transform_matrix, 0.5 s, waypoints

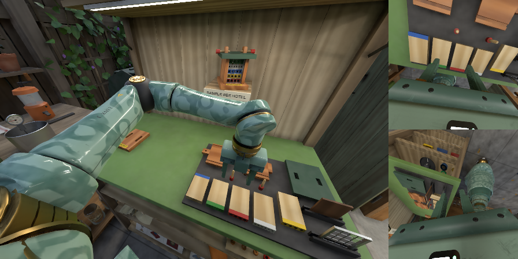R 462 -424 1038, 1 47 -88, -76 -57 -31, 31. L 444 80 983, 0 0 -100, 22 -97 0, 64. Base. Head 34 34. Camera 161 49 1338, 68 46 -57, 56 -83 0
right matrix: 0.654 -0.757 0.011 0.462 -0.672 -0.574 0.467 -0.424 -0.347 -0.313 -0.884 1.038; gripper: 0.031
left matrix: 0.975 0.223 0.004 0.444 0.223 -0.975 0.002 0.080 0.004 -0.002 -1.000 0.983; gripper: 0.064
base: 0.000 0.000 0.000
head: 0.589 0.602

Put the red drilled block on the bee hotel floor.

right matrix: 0.654 -0.756 0.010 0.462 -0.672 -0.574 0.468 -0.424 -0.348 -0.313 -0.884 1.038
left matrix: 0.974 0.225 0.006 0.445 0.225 -0.974 -0.001 0.045 0.006 0.002 -1.000 0.915
